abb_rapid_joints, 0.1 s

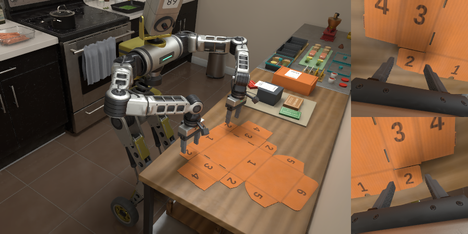R joints 95 57 -102 114 -90 78 -114, 403 -222 900, 1 5 -100, -17 -98 -5, 70. L joints 95 28 -102 94 -85 77 -125, 455 88 901, -1 -5 -100, -16 -99 5, 70. Torso joints 388. Base. Camera 844 -1085 1684, -43 71 -56, 83 56 7
T_ROB_R: MoveAbsJ [94.8,56.9,-102.4,114.1,-89.9,78.4,-113.7], vmax, fine, tool0;
T_ROB_R: g_MoveTo 70.0;
T_ROB_L: MoveAbsJ [94.8,28.5,-102.4,94.3,-84.6,77.4,-124.6], vmax, fine, tool0;
T_ROB_L: g_MoveTo 70.0;
Set_torso [387.9];
Set_base [0.0,0.0,0.0];

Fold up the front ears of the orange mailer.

T_ROB_R: MoveAbsJ [90.9,56.6,-103.9,113.3,-93.7,74.9,-113.6], vmax, fine, tool0;
T_ROB_L: MoveAbsJ [91.5,28.3,-104.0,93.5,-87.6,74.4,-124.8], vmax, fine, tool0;
